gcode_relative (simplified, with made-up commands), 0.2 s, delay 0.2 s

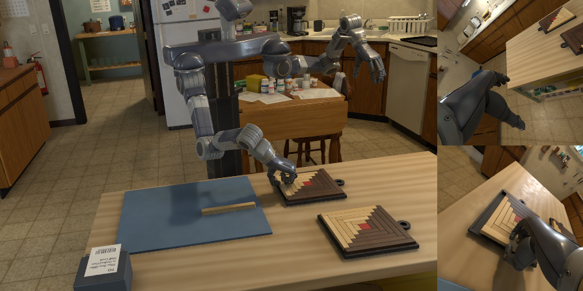R 571 -88 22, -5 1 -100, 30 95 -1, 4, tips 18 33 106, 18 60 108, 7 44 66, -10 41 59, -21 41 53. L 392 432 284, 0 0 -100, -100 0 0, 96, tips 15 12 123, 21 -106 124, 4 -106 125, -13 -107 122, -28 -104 102. Base. Camera 1614 -761 696, -85 36 -38, 42 90 -8

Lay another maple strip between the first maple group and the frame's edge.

T1 G91 G1 X0.0 Y0.0 Z0.0 A0.0 B0.0 C0.0 S3.7
T1 M100 (thumb) 0.9 -4.3 1.4
T1 M100 (index) -0.1 2.1 1.4
